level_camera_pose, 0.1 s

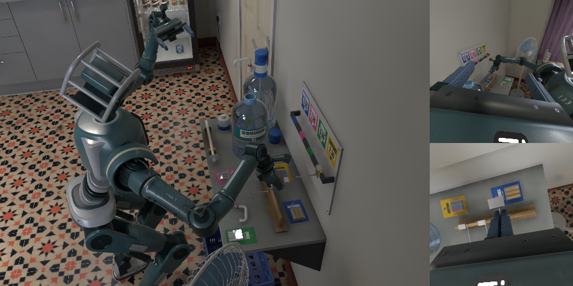R 181 1130 1066, 43 90 6, 13 0 -99, 3. L -182 744 1514, 48 7 -88, -86 22 -45, 110. Base. Camera 1264, -3 65 76, 100 5 0
R545782517543590506513500401003 L455686628548507412414522455110 B500500500

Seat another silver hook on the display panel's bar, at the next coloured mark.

R551769516543590506513500401000 L455686629
